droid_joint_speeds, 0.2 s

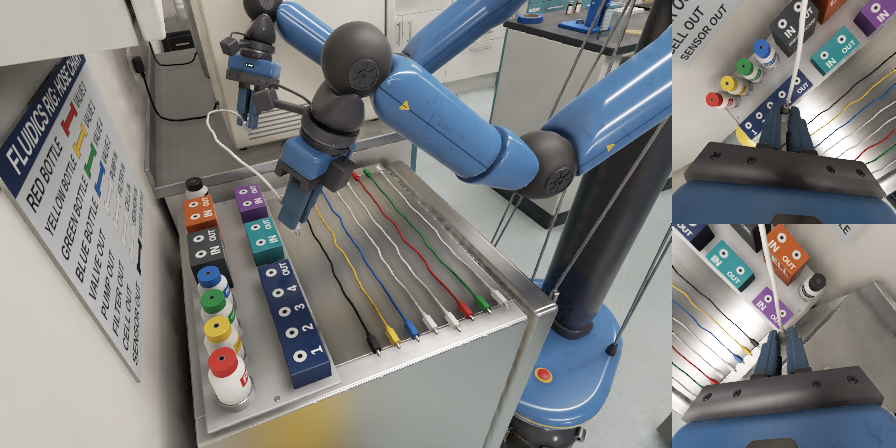R joints 8 50 79 16 -109 123, 725 -248 190, 36 21 -91, 80 -57 19, 13. L joints -6 49 82 8 -107 136, 724 112 191, 38 -18 -91, -77 -61 -20, 13. Torso joints 610. Base. Camera 803 557 517, -23 -75 -62, -94 35 -7

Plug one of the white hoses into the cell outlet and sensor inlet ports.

[0.12, 0.02, -0.02, 0.48, 0.36, 0.44, 1.00, -0.07, -0.02, 0.05, 0.26, 0.47, 0.59, 1.00, 0.000, 0.000, 0.000, 0.00]
